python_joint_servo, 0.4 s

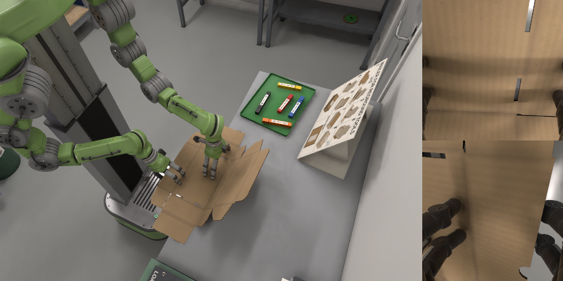R joints -36 -44 35 101 144 82 14, 350 -66 803, 44 6 -90, -90 1 -44, 59, tips 18 -38 147, 18 37 146, -18 38 147, -18 -37 147. L joints -18 0 30 69 43 -123 -30, 484 68 814, 1 0 -100, 1 100 0, 126, tips 19 76 146, 18 -75 146, -18 -74 146, -18 75 146. Torso joints 758. Base. Camera 816 -459 1900, -31 47 -83, 90 44 -9
right.servo_j([-0.621, -0.770, 0.614, 1.769, 2.513, 1.433, 0.239])
right.gripper.move(0.059)
right.move_thumb(0.018, -0.038, 0.147)
right.move_index(0.018, 0.037, 0.146)
right.move_middle(-0.018, 0.038, 0.147)
right.move_ring(-0.018, -0.037, 0.147)
left.servo_j([-0.308, 0.004, 0.523, 1.212, 0.747, -2.149, -0.524])
left.gripper.move(0.126)
left.move_thumb(0.019, 0.076, 0.146)
left.move_index(0.018, -0.075, 0.146)
left.move_middle(-0.018, -0.074, 0.146)
left.move_ring(-0.018, 0.075, 0.146)
torso.move(0.758)
base.move(0.000, 0.000, 0.000)

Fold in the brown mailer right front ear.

right.servo_j([-0.622, -0.766, 0.633, 1.770, 2.504, 1.475, 0.227])
right.gripper.move(0.060)
left.servo_j([-0.307, 0.007, 0.501, 1.207, 0.726, -2.114, -0.549])
left.gripper.move(0.119)
left.move_thumb(0.018, 0.071, 0.148)
left.move_index(0.018, -0.074, 0.147)
left.move_ring(-0.018, 0.073, 0.148)
torso.move(0.757)
